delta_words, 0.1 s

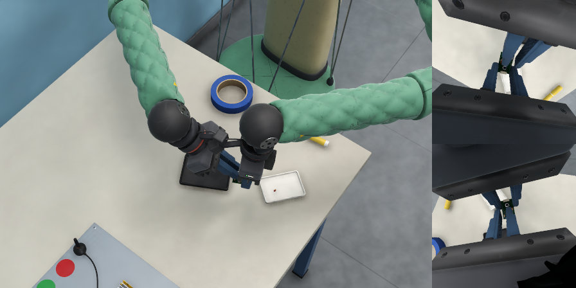R 48 1141 662, 67 73 -13, -19 0 -98, 10. L 75 1149 648, -9 100 1, 20 0 98, 24. Camera 1261, 0 84 54, 100 0 0

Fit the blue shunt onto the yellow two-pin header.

R right 0 open 7 L right 0 tipaway 0 close 24
